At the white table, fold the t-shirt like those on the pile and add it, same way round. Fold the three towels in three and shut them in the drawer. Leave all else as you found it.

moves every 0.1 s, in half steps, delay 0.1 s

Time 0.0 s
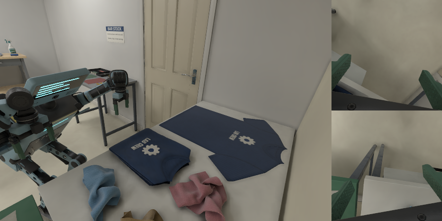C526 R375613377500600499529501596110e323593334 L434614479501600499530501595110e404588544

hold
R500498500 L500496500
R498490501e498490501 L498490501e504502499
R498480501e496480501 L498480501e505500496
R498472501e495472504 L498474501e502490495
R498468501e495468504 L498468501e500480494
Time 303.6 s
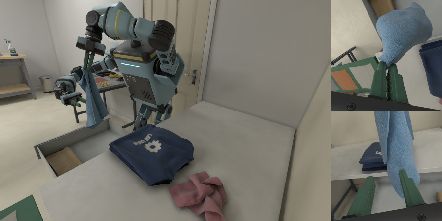C526 R384599463588512454454500411039e328578564 L408541436474592471594531515005e496503433

R512506492496498496500e505506485 L494498497503526500500
R510506490497498494500e506506486 L493500496500526500500
R510506490499498496500 L493500496500526500500
R510506490499498496500 L494500497500526500500
R512506492499498496500 L494500497500528500500
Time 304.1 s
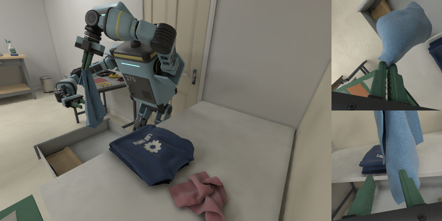C526 R387601460589508456456500410039e329580560 L407541435468592479595531492005e498506431

R512506492497498497500 L494500497500526500500
R509506492497500497500 L497500497500524500500
R507504493499500496500 L497500497501522501500
R506504495 L496500498501516501500
R504502496499498499500 L499500499499510501500
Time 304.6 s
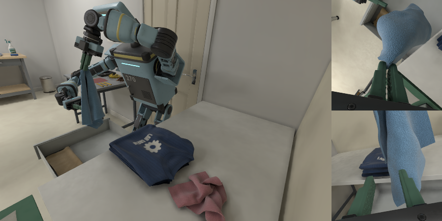C526 R389602458590504457457500410039e331583557 L406541434464592487590531471005e499510428

hold
L500500500500502500500
R500500500
hold
hold
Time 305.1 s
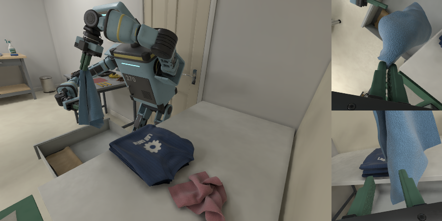C526 R390602458590504457457500410039e332584556 L405541434463592488589531467005e499510428

hold
hold
hold
hold
hold
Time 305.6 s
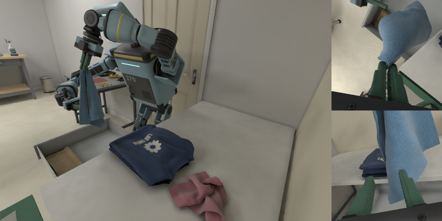C526 R390602458590504457457500410039e332584556 L405541434463592488589531467005e499510428

hold
hold
hold
hold
hold
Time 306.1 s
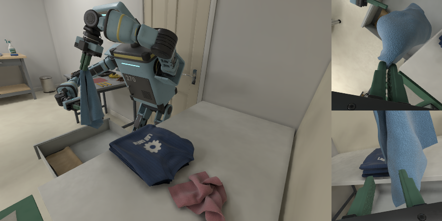C526 R390602458590504457457500410039e332584556 L405541434463592488589531467005e499510428

hold
hold
hold
hold
hold
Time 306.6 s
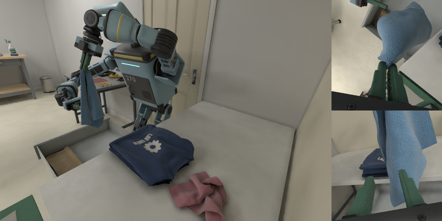C526 R390602458590504457457500410039e332584556 L405541434463592488589531467005e499510428

hold
hold
hold
hold
R497500500504498496500 L500492500
R494500500507494490500 L501482501
